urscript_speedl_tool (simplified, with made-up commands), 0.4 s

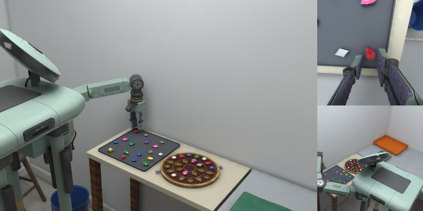R -101 866 1686, 0 100 0, -84 0 54, 27. Base. Camera 913, 1 41 91, 100 -2 0

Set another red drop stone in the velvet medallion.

speedl(in_tool([0.002, 0.004, 0.052, 0.00, 0.00, -0.02]), a=5)
rq_move(203)
set_base([0.000, 0.000, 0.000])
